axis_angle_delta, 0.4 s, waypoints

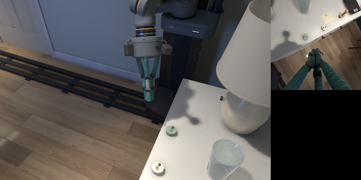R 750 73 127, 43 26 -86, 85 21 49, 2. Base. Camera 1235 241 642, -66 -30 -68, -41 91 0

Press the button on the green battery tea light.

position: -2.3 6.5 -5.0; rotation: 0.69 -0.72 -0.05 0.6; gripper: 0.0
base: 0.0 0.0 0.0
